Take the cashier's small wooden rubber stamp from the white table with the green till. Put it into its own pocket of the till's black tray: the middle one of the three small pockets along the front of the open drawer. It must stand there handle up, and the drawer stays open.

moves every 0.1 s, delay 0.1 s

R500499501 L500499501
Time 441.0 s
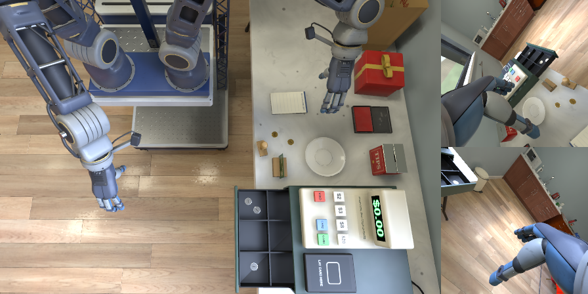C575 R436667268500600500499500400080t513490603i518589604m503590605r489590602e403583360 L570662330500600500501500600081t513510603i518411604m503411605r489410602e499587370

hold
Li501500500r500509501
Lm501500500r500536496
Li502500500m502500500r502554473
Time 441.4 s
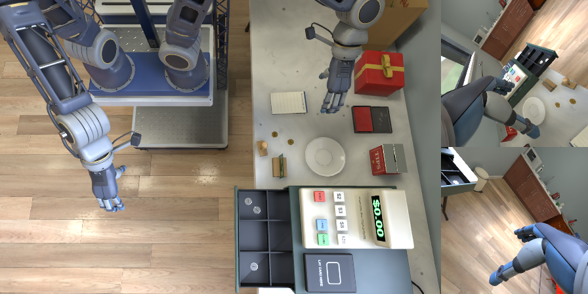C575 R436667268500600500499500400080t513490603i518589604m503590605r489590602e403583360 L570662330500600500501500600081t513510603i518411604m503411605r489411602e499587370

Lr502546457
Lr502523461
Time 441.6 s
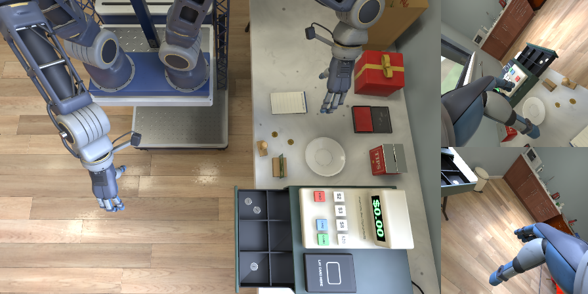C575 R436667268500600500499500400080t513490603i518589604m503590605r489590602e403583360 L570662330500600500501500600081t513510603i519411604m504411605r489444598e499587370

Lr501505479
Lr500501493
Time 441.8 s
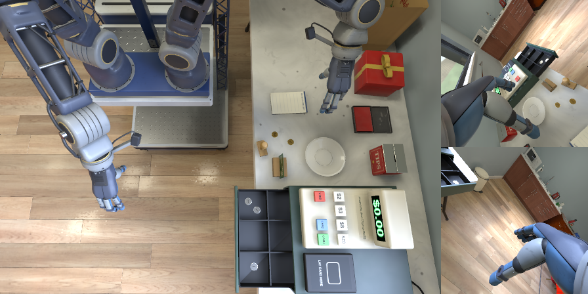C575 R436667268500600500499500400080t513490603i518589604m503590605r489590602e403583360 L570662330500600500501500600081t513510603i520411604m505411605r491467562e499587370

Lt500499500i500501500m500501500r500499495
L494504498t500488501i500515501m500512500
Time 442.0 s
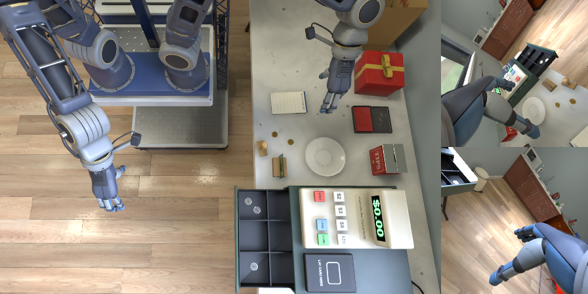C575 R436667268500600500499500400080t513490603i518589604m503590605r489590602e403583360 L570662330500600500501500600081t513511603i520411604m505411605r492467559e499587370

L485510492
L476518486t500485501i500513500m500512500
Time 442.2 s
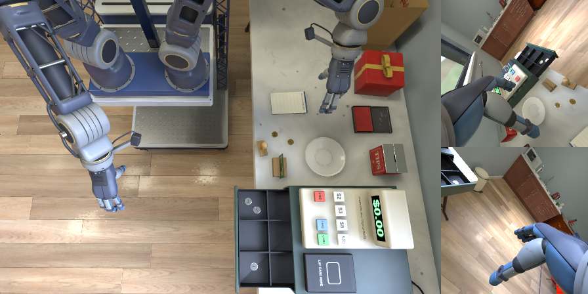C575 R436667268500600500499500400080t513490603i518589604m503590605r489590602e403583360 L569663330500600500501500600081t513508604i520415605m505413605r491466556e499587370

L470525483t500495500i500504500m500510500
L467531480t500494500i500504500m500505500
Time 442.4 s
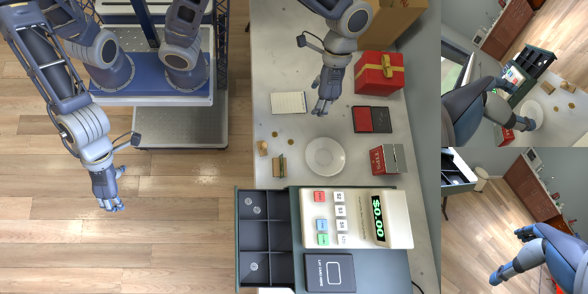C575 R436667268500600500499500400080t513490603i518589604m503590605r489590602e403583360 L564667326500600500501500600063t513499604i520426605m505422605r491466556e496586370

L466534480t500496500m500505500
L468537481t500492500i500504500m500501500
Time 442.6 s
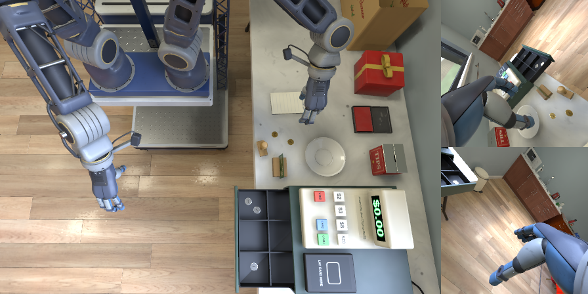C575 R436667268500600500499500400080t513490603i518589604m503590605r489590602e403583360 L557674322500600500501500600056t513496605i520427605m505427605r491466556e494585369

L471540483t500498500i500501500
L475544485t500492500i500504500m500505500r500500499
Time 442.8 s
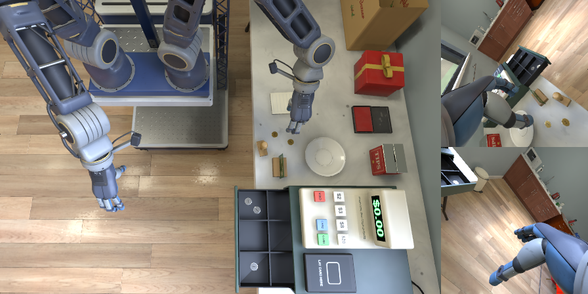C575 R436667268500600500499500400080t513490603i518589604m503590605r489590602e403583360 L550682317500600500501500600051t513492605i520429605m505429605r491466556e494586367

L479546487t500502500i500499500m500501500r501500500
L484545491t500502500
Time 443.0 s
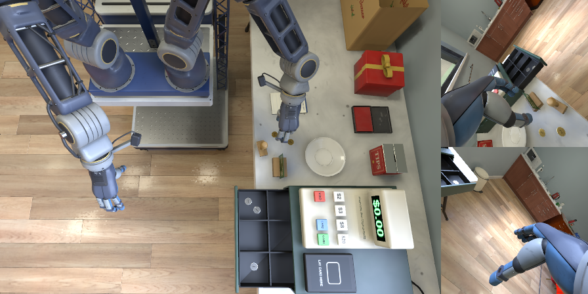C575 R436667268500600500499500400080t513490603i518589604m503590605r489590602e403583360 L544692313500600500501500600048t513490605i520430605m505429605r491466555e498587365

L490541495
L495532498
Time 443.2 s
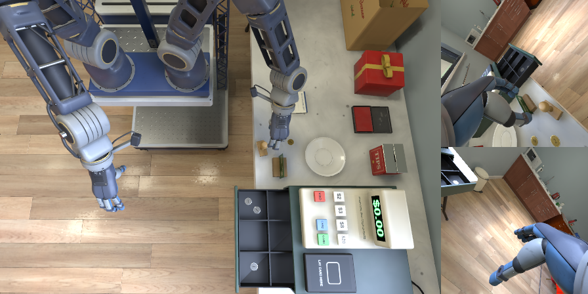C575 R436667268500600500499500400080t513490603i518589604m503590605r489590602e403583360 L540703311500600500501500600047t513490605i520430605m505430605r492466555e505590362

L497521500r499500500
L499511501
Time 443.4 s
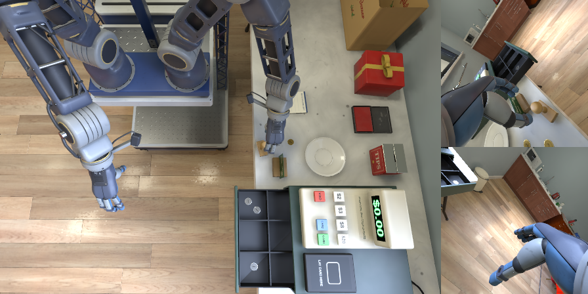C575 R436667268500600500499500400080t513490603i518589604m503590605r489590602e403583360 L539711310500600500501500600050t513492605i520429605m505430605r492466555e511593361

hold
hold
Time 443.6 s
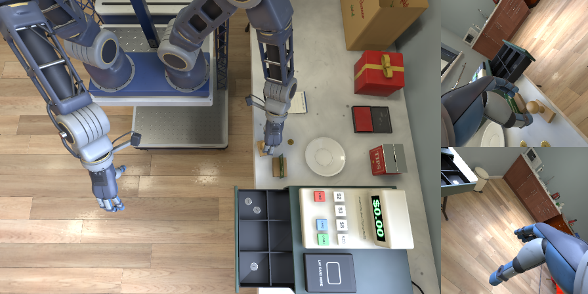C575 R436667268500600500499500400080t513490603i518589604m503590605r489590602e403583360 L539714310500600500501500600050t513492605i520429605m505430605r492466555e514595360

L500499501
hold
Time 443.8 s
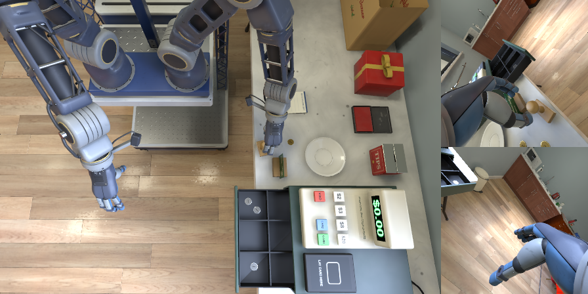C575 R436667268500600500499500400080t513490603i518589604m503590605r489590602e403583360 L539714310500600500501500600050t513492605i520429605m505430605r491466555e514595360

L500502501t500499500i500501500m500501500
L500512501t500494500i500503500m500503500r500500499
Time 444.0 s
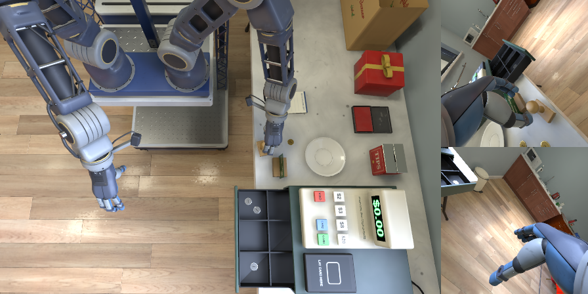C575 R436667268500600500499500400080t513490603i518589604m503590605r489590602e403583360 L539714310500600500501500600050t513492605i520429605m505430605r491466555e514595360

L501523500499500500500t500496500i500504500m500504500r501500500
L500527501t500496500i500502500m500502500e526519495
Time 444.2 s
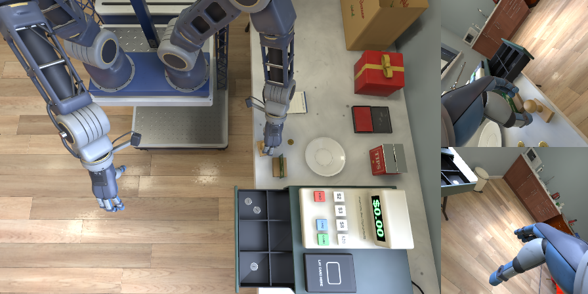C575 R436667268500600500499500400080t513490603i518589604m503590605r489590602e403583360 L539720310500600500501500600044t513488605i520432605m505432605r491466555e520598358

L500525501t500496500i500505500m500506500r500500501e523518495
L500518501t500489500i500512500m500512500
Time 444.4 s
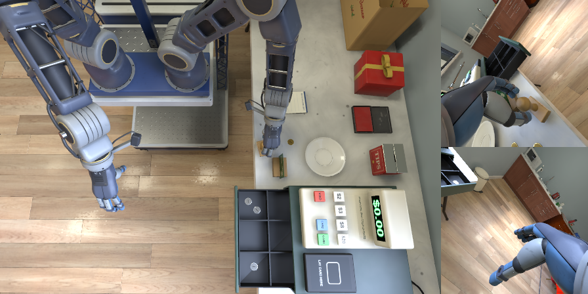C575 R436667268500600500499500400080t513490603i518589604m503590605r489590602e403583360 L539724310500600500501500600043t513488605i520433605m505433605r492466555e523601358

L500511501t500489500i500512500m500512500
L499506501t500489500i500512500m500511500
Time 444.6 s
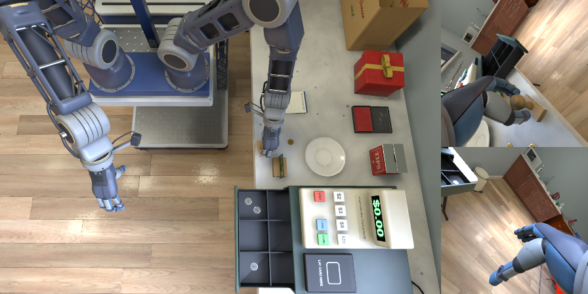C575 R436667268500600500499500400080t513490603i518589604m503590605r489590602e403583360 L539728310500600500501500600030t513482605i520439606m505440606r492466556e526604357

Lt500496500i500506500
L500500500t500496500i500504500
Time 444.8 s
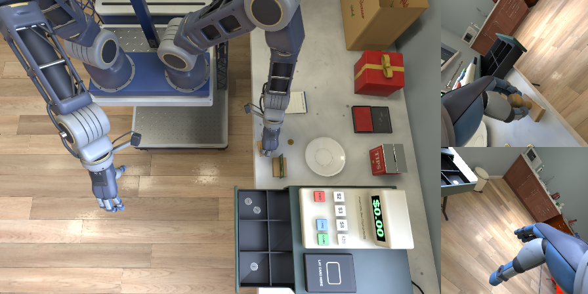C575 R436667268500600500499500400080t513490603i518589604m503590605r489590602e403583360 L539729310500600500501500600018t513476605i520446606m505446606r491466556e527605356

Lt500498499i500502499m500502499
L500499501t500493498i500504499m500504499r500500498
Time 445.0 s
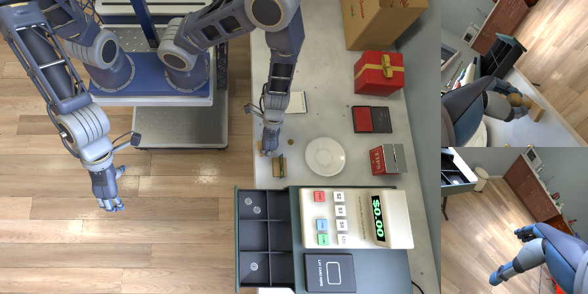C575 R436667268500600500499500400080t513490603i518589604m503590605r489590602e403583360 L539729310500600499501501600015t513475605i520448606m505448606r491466556e528605355

Lt501489497i499506499m500506498
Lt500494498i499504499m500504499r500500497
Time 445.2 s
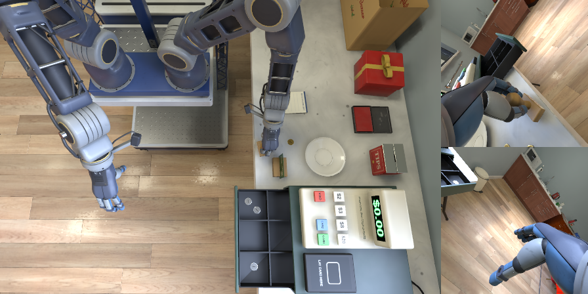C575 R436667268500600500499500400080t513490603i518589604m503590605r489590602e403583360 L539729310500600500501500600012t513474604i520448605m505449605r491466555e528605355

Li499504499
L499498502t500497499i500503499m500502499r500500498
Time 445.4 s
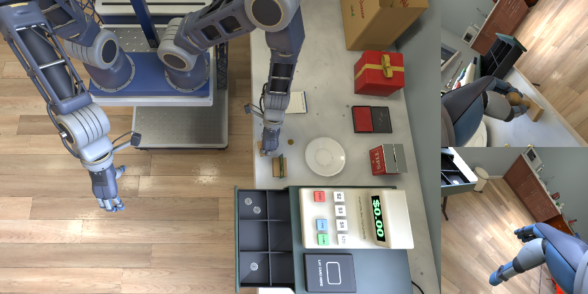C575 R436667268500600500499500400080t513490603i518589604m503590605r489590602e403583360 L539729310500600500501500600011t513473604i520449605m505450605r491466553e528605355

Lt501497500m500501500r500500498
Lt501498500r500500498
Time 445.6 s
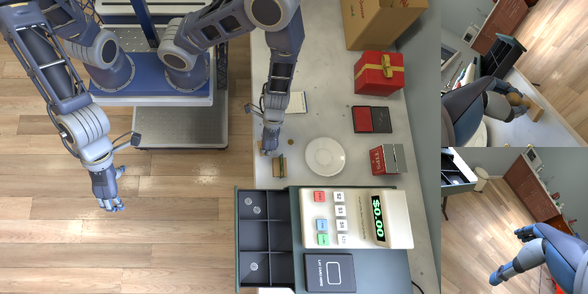C575 R436667268500600500499500400080t513490603i518589604m503590605r489590602e403583360 L539729310500600499501501600011t513473604i520449605m505450605r491466552e528605356

Lr500499498
Lt500497499i499502499r500499499
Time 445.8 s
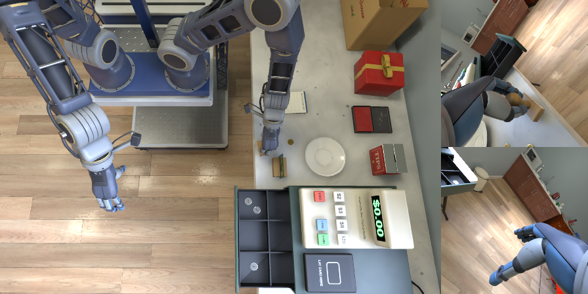C575 R436667268500600500499500400080t513490603i518589604m503590605r489590602e403583360 L539729310500600499501501600012t513474604i520449605m505450605r491466551e527605356

Lt500498500i499501500
L500495501t500499500m500500499r500500501
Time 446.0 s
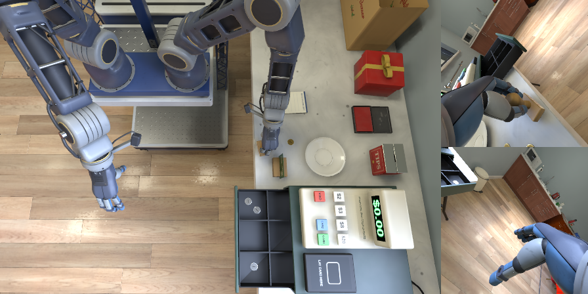C575 R436667268500600500499500400080t513490603i518589604m503590605r489590602e403583360 L539729310500600500501501600012t513474604i520450605m505450605r491465550e527605356

L500489501r500501502
L500481501t500499500
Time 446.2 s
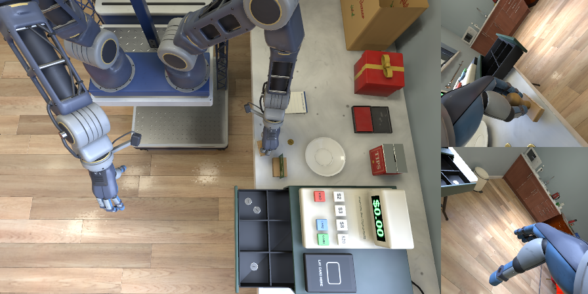C575 R436667268500600500499500400080t513490603i518589604m503590605r489590602e403583360 L539728310500600499501501600012t513474605i520449606m505450605r491465551e527605356

L499473501501500500500m500500501r500501502
L499472501i500501500r500500502
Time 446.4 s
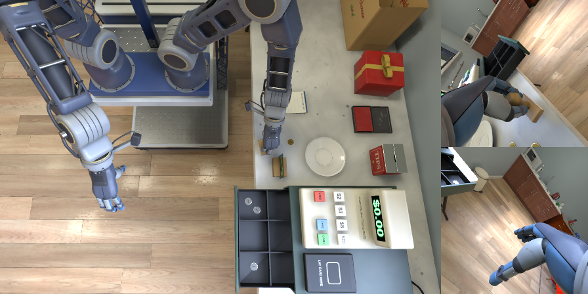C575 R436667268500600500499500400080t513490603i518589604m503590605r489590602e403583360 L539723310500600500501500600013t513475605i520449606m505450604r492466552e524602357

L499478501t500499499
L500487501
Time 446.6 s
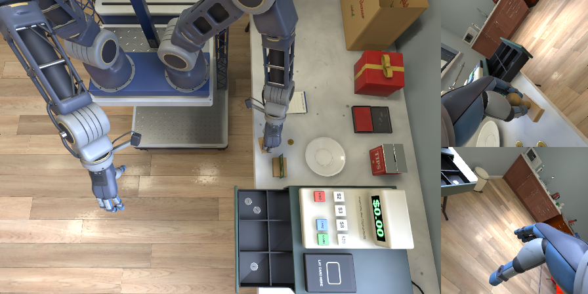C575 R436667268500600500499500400080t513490603i518589604m503590605r489590602e403583360 L539717310500600500501500600013t513475605i520449606m505450606r492466553e519598359

Lm500500499r500500501
L500498500
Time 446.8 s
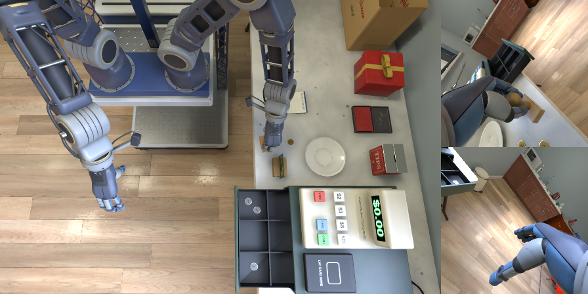C575 R436667268500600500499500400080t513490603i518589604m503590605r489590602e403583360 L539715310500600500501500600013t513475604i520449606m505450606r491466554e516596360

hold
Lt500498500i500501499m500501500
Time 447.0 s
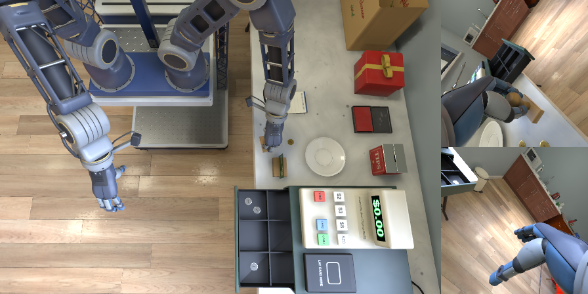C575 R436667268500600500499500400080t513490603i518589604m503590605r489590602e403583360 L539715310500600500501500600013t513475604i520449606m505449605r492466554e516596360

L499495497t501496500i500502499m500502500r500500499
L498488491499501500500t501496499r500500498
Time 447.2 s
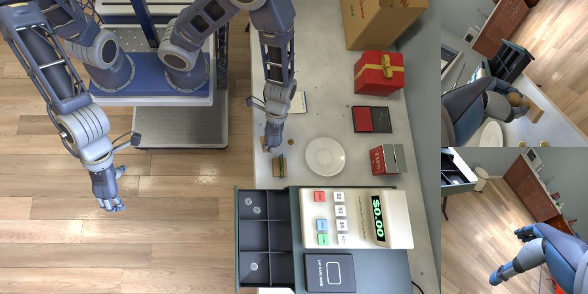C575 R436667268500600500499500400080t513490603i518589604m503590605r489590602e403583360 L539715310500600501501500600013t513475604i520449605m505450605r492466554e516596360

L497482481499502500500
L496479471500503500500i500502499m500502499r500500498
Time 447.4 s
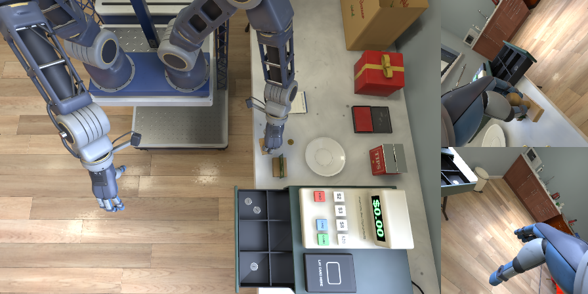C575 R436667268500600500499500400080t513490603i518589604m503590605r489590602e403583360 L539712307500600500502500600011t513474604i520450605m505450605r492466553e514595360

L494480463500504500500t500498500
L493481457500504500500i500502500
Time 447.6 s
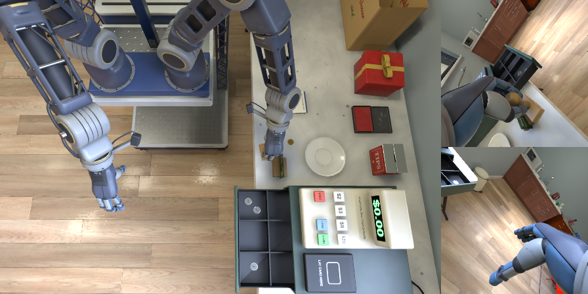C575 R436667268500600500499500400080t513490603i518589604m503590605r489590602e403583360 L538707299500600500505500600011t513474604i520450605m505451605r492466552e511593358

L493484453500504500500t500497500
L492487452499504500500t500496499m500501500
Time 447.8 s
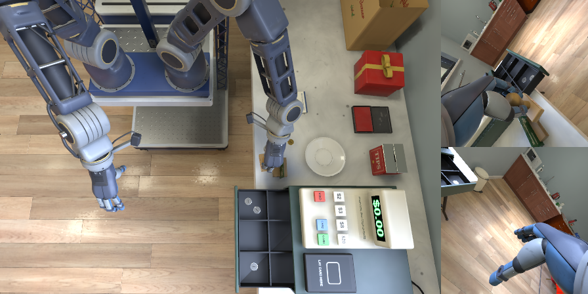C575 R436667268500600500499500400080t513490603i518589604m503590605r489590602e403583360 L536704289500600500508500600012t513474604i520450605m505451605r492466552e508593354

L492489452499504500500t500497499
L493491451500504500500t500498500r500500501
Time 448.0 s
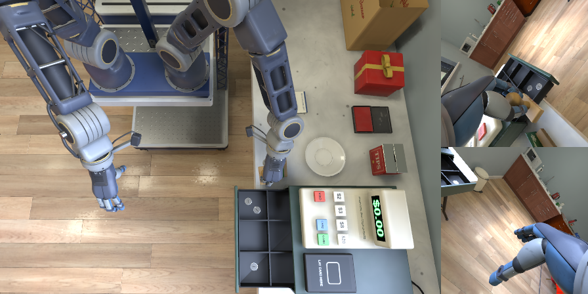C575 R436667268500600500499500400080t513490603i518589604m503590605r489590602e403583360 L534701278500600500511500599011t513474604i520450606m505451605r492466552e508594349

L493493450500504500500t500499500
L492495451499504500500m500501500
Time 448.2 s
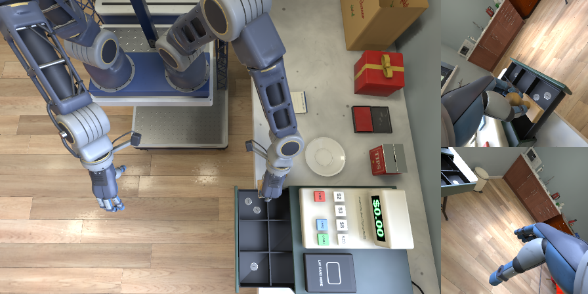C575 R436667268500600500499500400080t513490603i518589604m503590605r489590602e403583360 L533700267500600500515500599011t513474605i520450606m505451605r492466552e507597343

L492498451499504500500i499501500r500500501
L492501451499504499500r500500501
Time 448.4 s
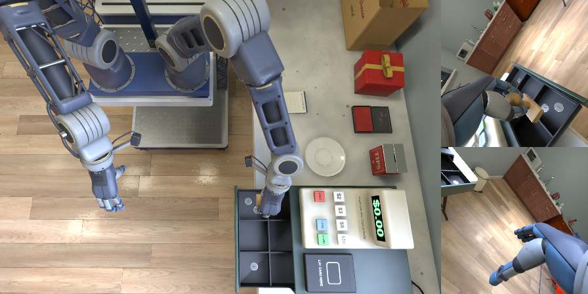C575 R436667268500600500499500400080t513490603i518589604m503590605r489590602e403583360 L531699256500600500518500598012t513474605i520450606m505451605r492466553e507600336

L493508453499504499500m500500499
L494517456499503500500t500499499i500501499r500500501
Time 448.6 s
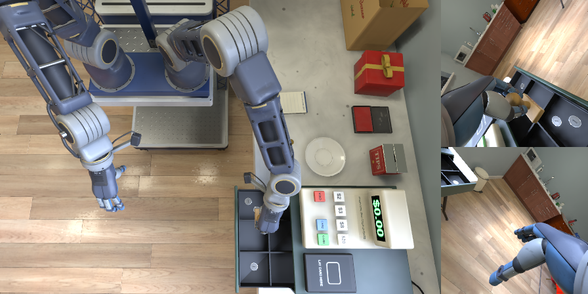C575 R436667268500600500499500400080t513490603i518589604m503590605r489590602e403583360 L529700244500600500521500598012t513474605i520450606m505451606r492466553e506604329

L495527467
L496533483t500499500r500500501
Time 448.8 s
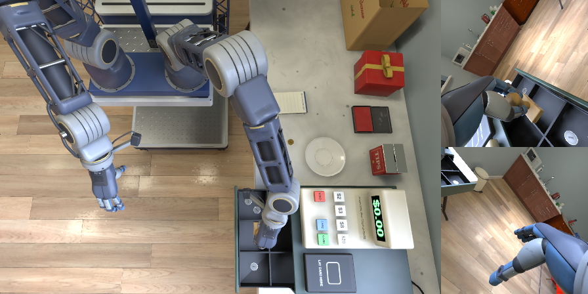C575 R436667268500600500499500400080t513490603i518589604m503590605r489590602e403583360 L528705235500600500523500597012t513474604i520450606m505450605r492466554e507610321

L498533494
L500529499t500497500m500501500
